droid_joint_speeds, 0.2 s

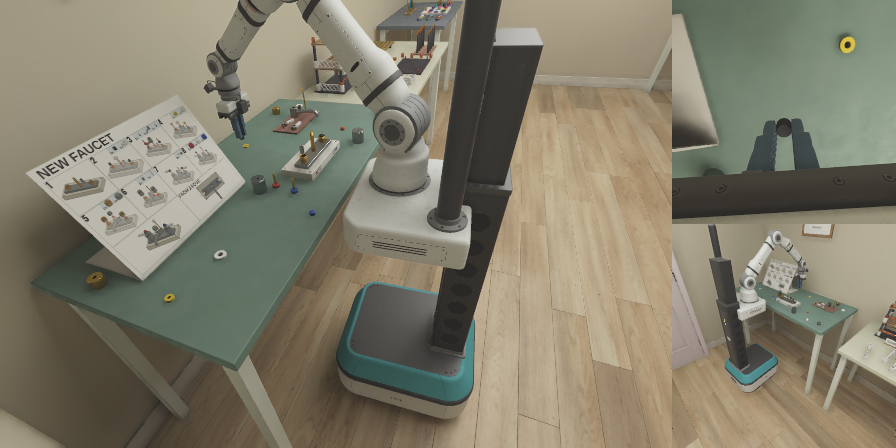R joints 13 36 94 0 50 -8, 623 -129 970, 1 0 -100, -8 -100 0, 15. Torso joints 527. Base. Camera -61 795 1457, 29 -71 -64, -95 -31 -8

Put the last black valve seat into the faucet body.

[0.05, -0.55, 0.82, 0.00, -0.27, -0.05, 0.90, 0.000, 0.000, 0.000, 0.00]
